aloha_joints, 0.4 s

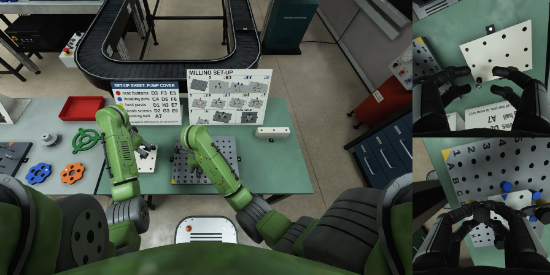R joints -39 -6 26 92 119 148 167, 372 36 93, 0 0 -100, 99 -15 0, 7, tips 19 -10 146, 18 13 145, -18 12 146, -18 -9 146. L joints 17 -22 56 77 123 144 -3, 427 301 119, 0 0 -100, 34 94 0, 34, tips 19 25 131, 18 -25 130, -18 -26 131, -18 25 131. Torso joints 835. Base. Head 0 60. Camera 100 2 815, 50 0 -87, 0 -100 0
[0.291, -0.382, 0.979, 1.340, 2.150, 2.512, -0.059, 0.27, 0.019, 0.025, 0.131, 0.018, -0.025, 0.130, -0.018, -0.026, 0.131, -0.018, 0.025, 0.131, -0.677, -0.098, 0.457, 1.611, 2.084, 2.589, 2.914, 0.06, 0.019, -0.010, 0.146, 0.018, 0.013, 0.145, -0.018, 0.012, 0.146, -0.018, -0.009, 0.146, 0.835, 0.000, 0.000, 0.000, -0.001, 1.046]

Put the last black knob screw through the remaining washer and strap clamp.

[0.290, -0.379, 0.978, 1.338, 2.150, 2.511, -0.058, 0.27, 0.018, 0.025, 0.131, 0.018, -0.025, 0.131, -0.018, -0.026, 0.131, -0.018, 0.025, 0.131, -0.674, -0.093, 0.452, 1.607, 2.089, 2.584, 2.915, 0.09, 0.018, -0.013, 0.146, 0.018, 0.015, 0.146, -0.018, 0.014, 0.146, -0.018, -0.012, 0.146, 0.835, 0.000, 0.000, 0.000, -0.001, 1.045]
